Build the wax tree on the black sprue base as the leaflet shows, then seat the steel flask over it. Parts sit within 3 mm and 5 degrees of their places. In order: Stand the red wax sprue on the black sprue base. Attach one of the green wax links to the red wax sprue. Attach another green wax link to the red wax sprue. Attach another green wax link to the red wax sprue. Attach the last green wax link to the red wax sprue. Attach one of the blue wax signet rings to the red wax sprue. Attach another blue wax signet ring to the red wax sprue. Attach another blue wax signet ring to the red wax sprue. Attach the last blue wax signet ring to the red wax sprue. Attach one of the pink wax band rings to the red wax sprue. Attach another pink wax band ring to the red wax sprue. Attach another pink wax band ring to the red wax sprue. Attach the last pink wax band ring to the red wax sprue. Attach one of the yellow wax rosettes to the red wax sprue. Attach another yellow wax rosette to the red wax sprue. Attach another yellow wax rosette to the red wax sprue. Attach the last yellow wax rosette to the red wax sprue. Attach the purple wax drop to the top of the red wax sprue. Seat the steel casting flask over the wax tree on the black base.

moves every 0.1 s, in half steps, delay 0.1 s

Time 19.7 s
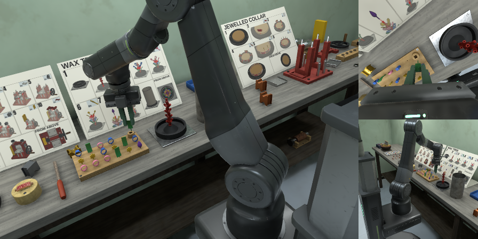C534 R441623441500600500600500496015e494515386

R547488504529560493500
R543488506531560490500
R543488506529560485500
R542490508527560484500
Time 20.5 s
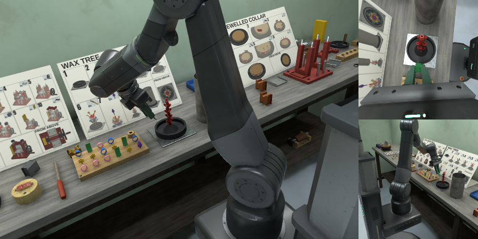C534 R460619444533591526562500421015e497513379

R528518515508524488500
R519520511503514493500
R509510504
hold
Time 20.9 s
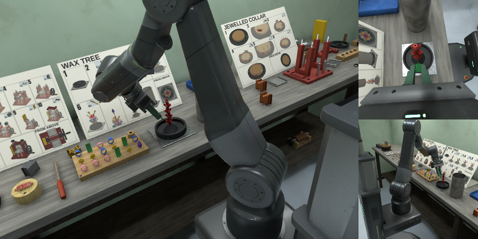C534 R465622447544587524548500412015e493515384

hold
R502502501502498501500
R504504502
R506506501
R508506501
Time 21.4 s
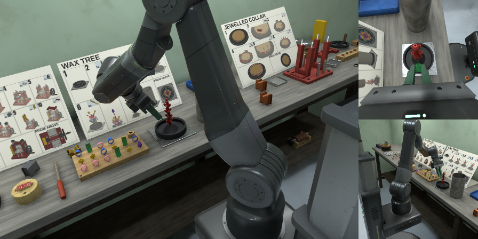C534 R465623447543587525549501413015e492515384

R507506503
R507506503
R508510501
R510512502
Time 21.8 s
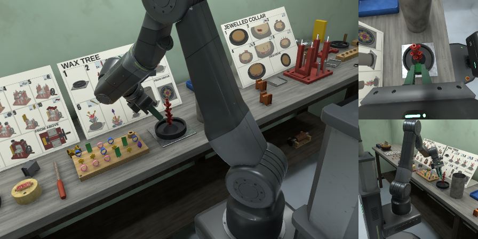C534 R466624448543586525549501413015e492515384

hold
hold
hold
hold
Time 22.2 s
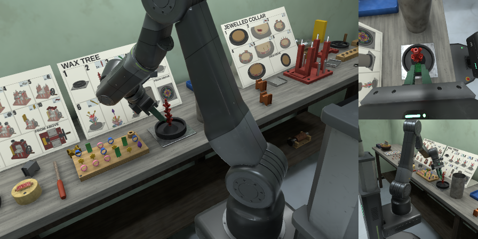C534 R467625448544586525549500413015e492516385

R500502500500500500510
R500502500500500500509
hold
hold
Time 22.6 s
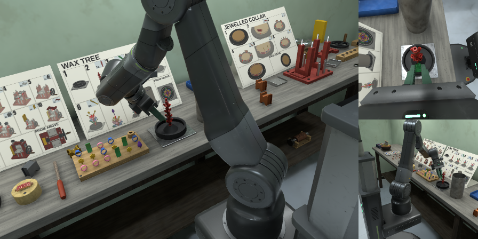C534 R467625448544586525549500413015e492516385

R503500499
hold
R499494497
R488482492
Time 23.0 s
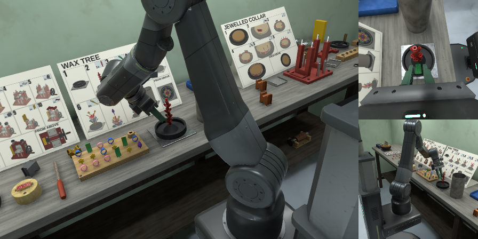C534 R467625448544586525549500413024e492516385

R473470486499496502500
R454472479496486505500
R439484475493472510500
R425494471488456517500
